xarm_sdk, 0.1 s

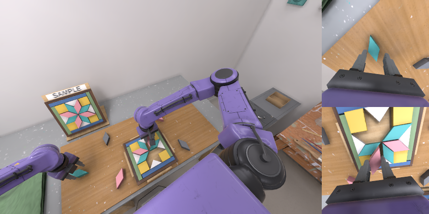R 396 -144 96, 0 -1 -100, 4 100 -1, 33. L 448 231 69, 0 -1 -100, 63 -78 0, 48. Base. Camera 115 -40 719, 53 -35 -77, -54 -84 0
right.set_servo_cartesian([395.9, -144.0, 95.6, -179.6, -0.1, 177.9])
right.set_gripper_position(301)
left.set_servo_cartesian([447.9, 231.0, 68.5, 179.7, 0.1, 39.0])
left.set_gripper_position(437)
base.move(0.0, 0.0, 0.0)

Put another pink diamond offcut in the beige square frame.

right.set_servo_cartesian([392.8, -136.2, 93.5, -179.8, -0.2, 176.3])
right.set_gripper_position(212)
left.set_servo_cartesian([450.0, 240.1, 66.1, 180.0, -0.1, 39.0])
base.move(0.2, 0.0, 0.0)
